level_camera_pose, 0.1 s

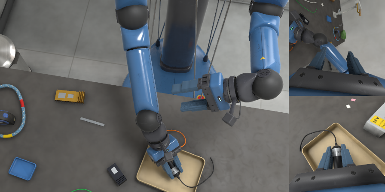R 106 1201 200, 39 72 -58, -82 -1 -58, 27. L 103 908 348, -89 45 1, -41 -81 42, 60. Base. Camera 1240, 0 93 36, 100 0 0
R526800300539572442418499442027 L526727337411545501459419542060 B500500500

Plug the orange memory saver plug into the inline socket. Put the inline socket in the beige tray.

R526803300539574445418500442000
